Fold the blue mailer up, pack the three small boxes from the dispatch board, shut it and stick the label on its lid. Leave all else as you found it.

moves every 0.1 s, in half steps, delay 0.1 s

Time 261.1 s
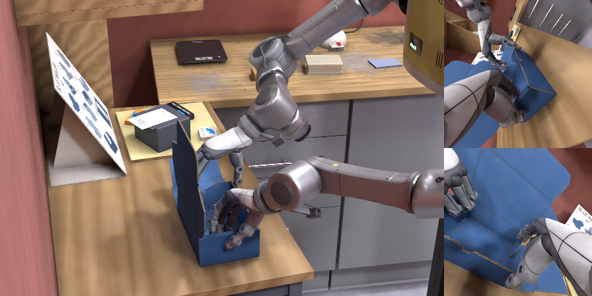C529 R490714592483599497404483479088t510499634i525601636m506604633r489596631e528674688 L497716545444581485537509408019t516465633i525430635m507431635r489432631e608657491

L503494504493490537500t500493498i500504499m500502499r500502500
L504496502494492533500t500492498i500504499m500503499r500502500
L500498500495494518500t500491498
L498500499t500491498i499504499
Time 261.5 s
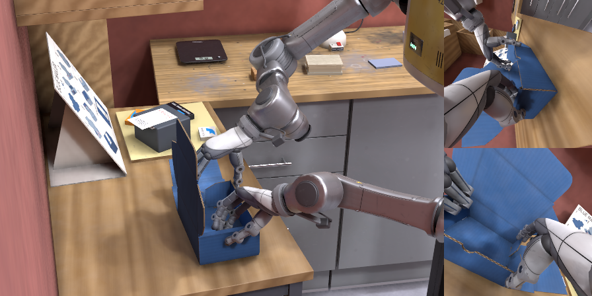C529 R490714592483599497404483479088t510499634i525601636m506605633r489596631e528674689 L497714544431570480540513409013t517463633i525432634m507433634r489434631e619672497

L498500499t500490497i499505499m500502500r500501500
L499502497t500489497i499506499m499504500r500502500
R503518504 Lt500489496m499504499
L500500500t500488496i500506499m500505498
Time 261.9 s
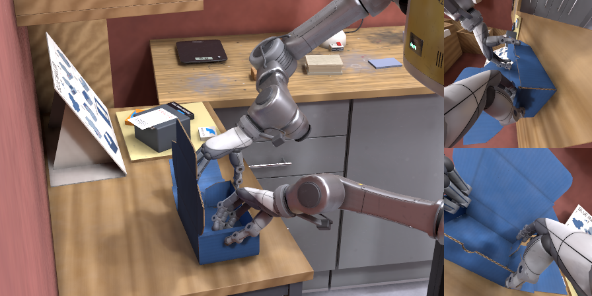C529 R490714592483598497404483479088t510499634i525601636m506605633r489596631e528674688 L497714544431570479540512409008t517460632i524436634m506434634r489435631e620672497

Lt500487496m500506498r500503499
L500498500t500486496i500505499m500506498r500504499
Lt500485495i499505499m500507498
L500498500t500484494i499506498m500509497
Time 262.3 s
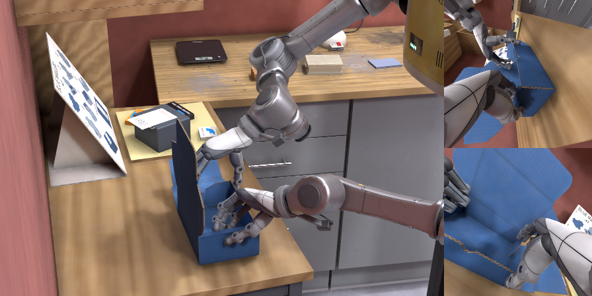C529 R490714592483598497404483479088t510499634i525601636m506605633r489596631e528674688 L497714543431570479540512409005t517458633i524438634m507435635r489436631e620672497

Lt500482493i499507498m499510497r500504498
L500500500t500481492i499508497m499510496
Lt500480492m499511496
Lt500478491i499508497m499511495r500503499
Lt500477491i499509497m499512495
Lt500476489i499510496
Lt500475489i498511496m500514494r500504499
Lt500474488i498512495
Lt501473487m499515493
L499504502t501471487i498513495r500505498
